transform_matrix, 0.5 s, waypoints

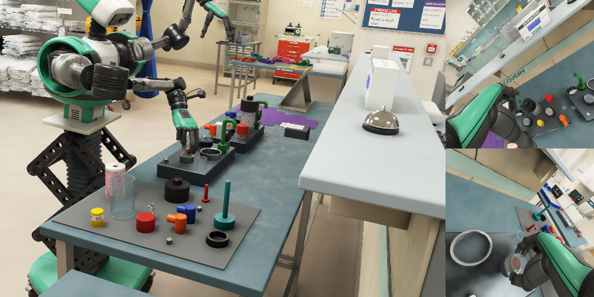R 445 -138 94, -1 0 -100, 68 -73 -1, 38, tips 14 18 124, 24 71 125, 6 72 125, -10 43 56, -22 42 51. L 426 252 447, 0 0 -100, -100 0 0, 96, tips 15 12 123, 21 -106 124, 4 -106 125, -13 -107 122, -28 -104 102. Base. Camera 818 -1459 575, -18 93 -33, 97 21 8
right matrix: 0.730 0.684 -0.008 0.445 0.684 -0.730 0.002 -0.138 -0.005 -0.007 -1.000 0.094; gripper: 0.038; thumb: 0.014 0.018 0.124; index: 0.024 0.071 0.125; middle: 0.006 0.072 0.125; ring: -0.010 0.043 0.056; little: -0.022 0.042 0.051
left matrix: 0.002 -1.000 0.001 0.426 -1.000 -0.002 0.005 0.252 -0.005 -0.001 -1.000 0.447; gripper: 0.096; thumb: 0.015 0.012 0.123; index: 0.021 -0.106 0.124; middle: 0.004 -0.106 0.125; ring: -0.013 -0.107 0.122; little: -0.028 -0.104 0.102
base: 0.000 0.000 0.000

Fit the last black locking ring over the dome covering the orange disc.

right matrix: 0.718 0.696 -0.009 0.445 0.696 -0.718 0.001 -0.138 -0.006 -0.007 -1.000 0.102; gripper: 0.052; thumb: 0.015 0.012 0.124; index: 0.024 0.080 0.125; middle: 0.006 0.080 0.125; ring: -0.010 0.042 0.061; little: -0.021 0.040 0.055
left matrix: 0.002 -1.000 0.000 0.426 -1.000 -0.002 0.004 0.252 -0.004 0.000 -1.000 0.447
